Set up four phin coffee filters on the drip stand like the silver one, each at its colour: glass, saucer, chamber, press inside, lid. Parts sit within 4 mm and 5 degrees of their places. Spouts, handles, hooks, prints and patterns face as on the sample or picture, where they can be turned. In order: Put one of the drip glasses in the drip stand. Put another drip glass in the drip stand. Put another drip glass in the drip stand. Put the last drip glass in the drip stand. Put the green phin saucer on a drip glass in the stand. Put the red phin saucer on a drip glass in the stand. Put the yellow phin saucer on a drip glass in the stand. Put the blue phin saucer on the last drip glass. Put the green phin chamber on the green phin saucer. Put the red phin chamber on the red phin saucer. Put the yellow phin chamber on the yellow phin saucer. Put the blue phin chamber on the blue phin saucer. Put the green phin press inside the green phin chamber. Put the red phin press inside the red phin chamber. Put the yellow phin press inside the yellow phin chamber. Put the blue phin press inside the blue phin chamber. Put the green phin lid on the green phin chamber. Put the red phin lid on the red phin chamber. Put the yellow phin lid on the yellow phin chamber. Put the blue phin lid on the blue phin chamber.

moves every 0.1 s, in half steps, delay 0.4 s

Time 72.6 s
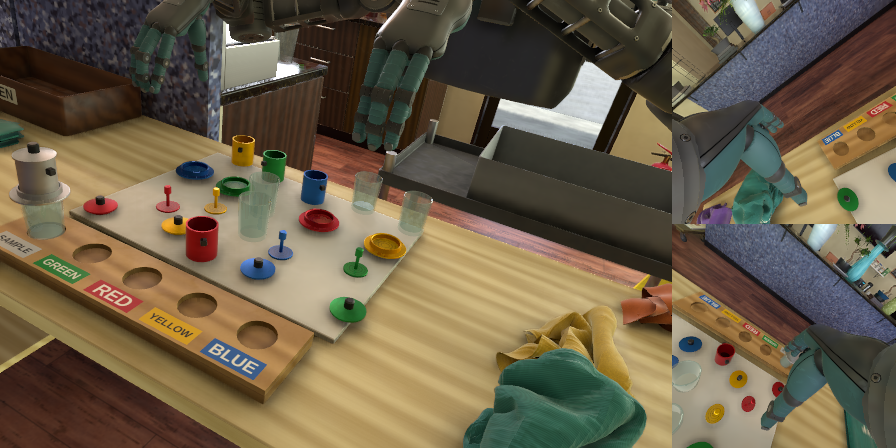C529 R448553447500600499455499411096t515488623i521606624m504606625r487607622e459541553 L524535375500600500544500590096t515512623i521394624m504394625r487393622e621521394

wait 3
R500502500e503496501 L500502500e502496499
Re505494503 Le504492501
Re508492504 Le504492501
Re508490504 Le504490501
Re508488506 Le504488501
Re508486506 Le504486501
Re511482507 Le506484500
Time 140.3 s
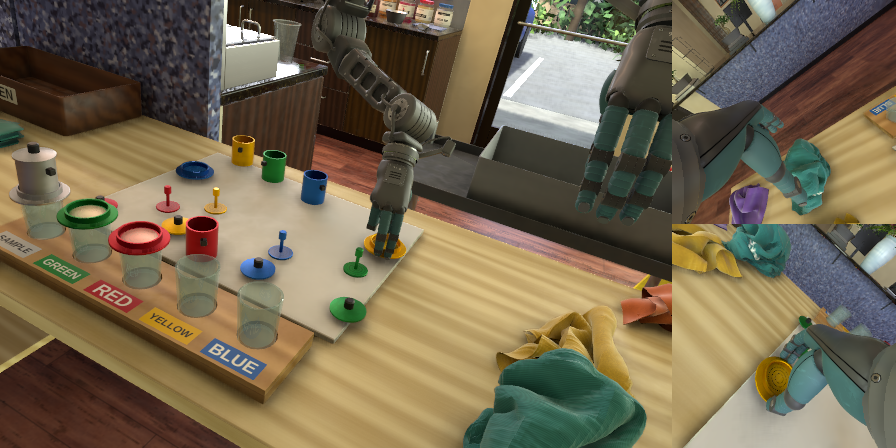C529 R544609436500600500476500403064t515507624i524587626m506586626r490540566e512540541 L571535351500600500544500590096t515512623i521394624m504394625r487393622e670488400

Rt500499500i500495500
Rt500503500i499499500m500499500
Rt500509500i499497500m500496500r500500499
Rr500500497
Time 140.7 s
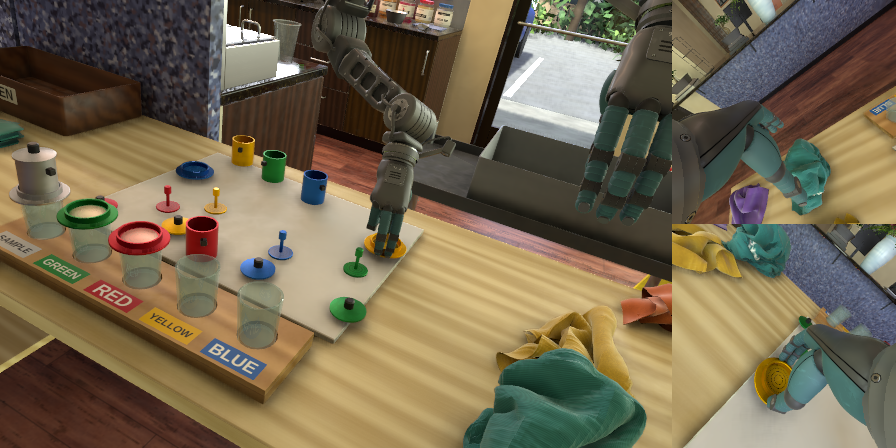C529 R544609436500600500476500403059t515509624i524581626m506585625r490540566e512540541 L571535351500600500544500590096t515512623i521394624m504394625r487393622e670488400

R500500500
R500496500t501508500r500500497e491498497
R500482500t501508499i500495499m500498500r500501498
R494462496t501509499i500494499m500496499r500501498
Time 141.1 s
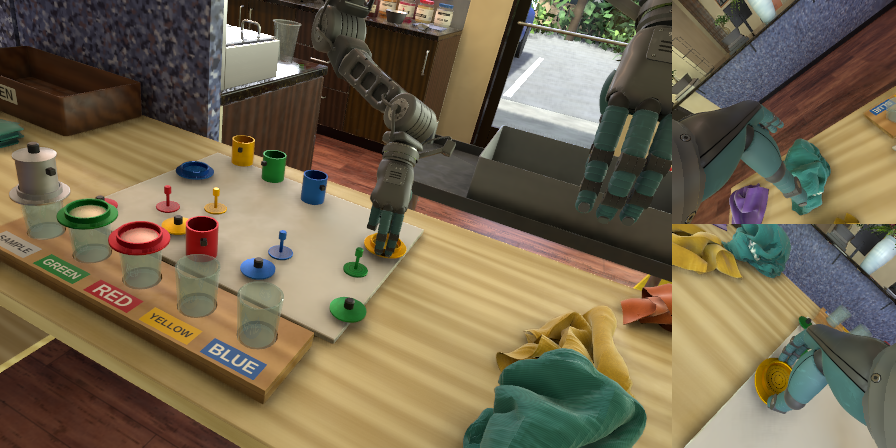C529 R544608436500600500476500403056t514510625i524580626m506582625r490540565e512540541 L571535352500600500544500590096t515512623i521394624m504394625r487393622e670488400

R479446480t501510499i500493499m500495499r500501498
R457438464500502500500t501512499i499493499m500495499r500501498
R437444449
R430454441502504499500t501514498i499492499m500494499r500501498
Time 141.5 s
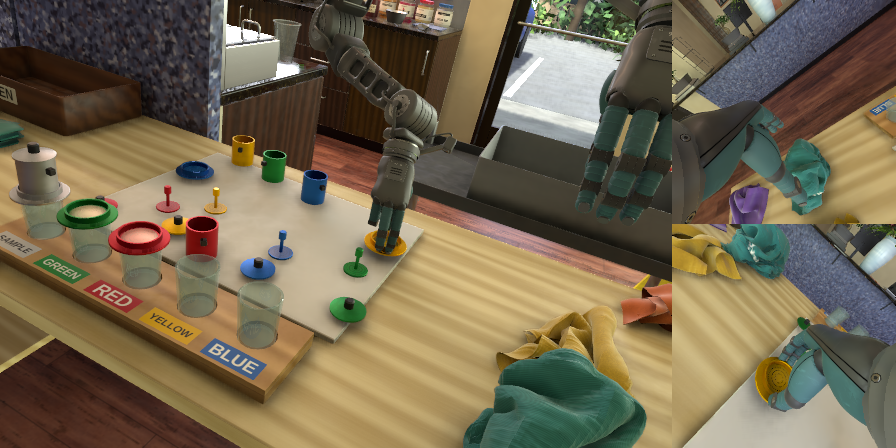C529 R544604436500600500476500403053t515512624i524580625m506581625r490541561e510539541 L571535351500600500544500590096t515512623i521394624m504394625r487393622e670488400

R425464438t501516498i499491499r500501497
R423470437500504500500
R420476436e465486450
R422478435500504500500e466484448
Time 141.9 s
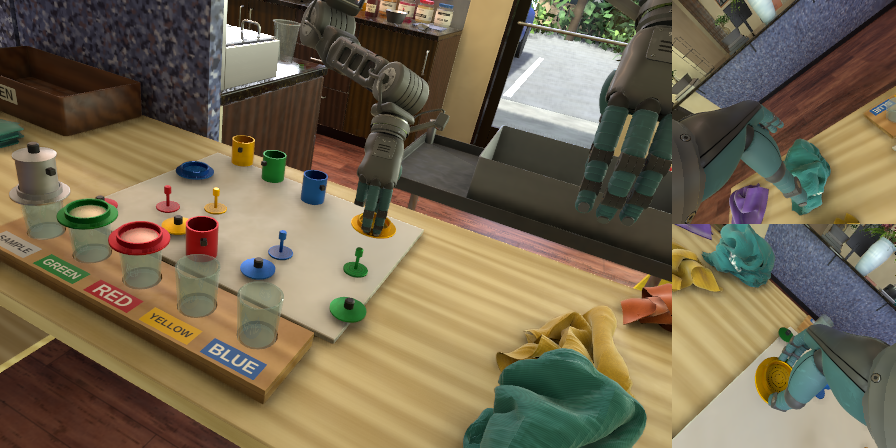C529 R532593426500600500474500403052t515512624i524579625m507580625r490542559e504538534 L571535352500600500544500590096t515512623i521394624m504394625r487393622e670488400

R419480434
R422482435500504500500
R420484436
R419486434498504501500
